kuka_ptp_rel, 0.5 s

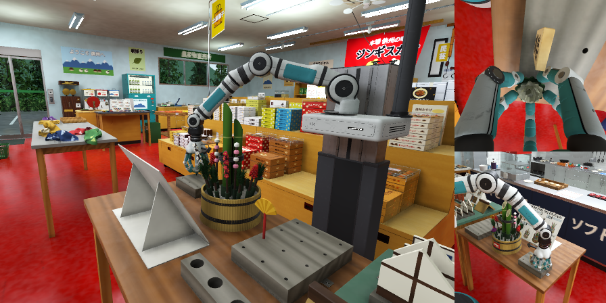R joints 51 67 68 0 45 -6, 469 -512 819, 0 0 -100, 71 -71 0, 46, tips 0 -30 146, 29 -10 147, 18 25 147, -18 25 146, -30 -10 147. Torso joints 761. Base. Camera 1084 580 1190, -58 -78 -22, -80 59 2

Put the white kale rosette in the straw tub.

PTP_REL {A1 0.05, A2 -2.12, A3 1.45, A4 0.00, A5 0.65, A6 -0.05}
GRIP(25.7)
SET_thumb({thumb_x 0.0, thumb_y 19.0, thumb_z -11.2})
SET_index({index_x -24.6, index_y 7.8, index_z -18.7})
SET_middle({middle_x -14.7, middle_y -21.0, middle_z -17.2})
SET_ring({ring_x 15.4, ring_y -21.3, ring_z -17.8})
SET_little({little_x 24.4, little_y 9.2, little_z -18.7})
